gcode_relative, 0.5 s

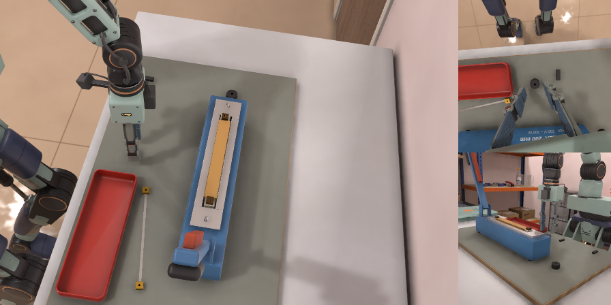R 412 40 68, 0 0 -100, -19 98 0, 44. Base. Camera 635 -595 988, -2 58 -82, 99 14 7

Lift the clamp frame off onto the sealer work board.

G91 G1 X72.3 Y-12.6 Z51.6 A-0.1 B0.2 C-45.2 S68.4
